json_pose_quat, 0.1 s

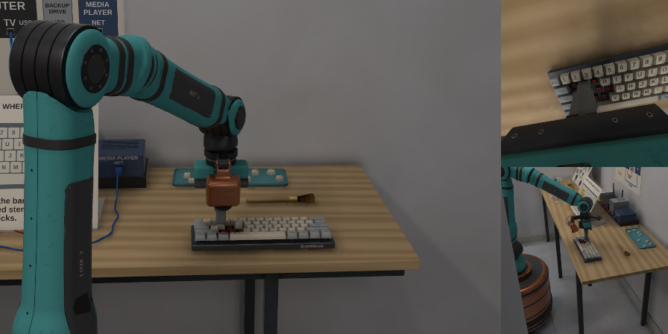R 602 178 807, 0 0 -100, 74 -67 0, 0. Base. Camera -563 -982 1486, 69 64 -33, 68 -73 1
{"arm": {"position": [0.602, 0.178, 0.807], "rotation": [0.002, 0.915, 0.404, -0.002], "gripper": 0.000}, "base": [0.000, 0.000, 0.000]}

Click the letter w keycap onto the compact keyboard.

{"arm": {"position": [0.604, 0.180, 0.834]}}
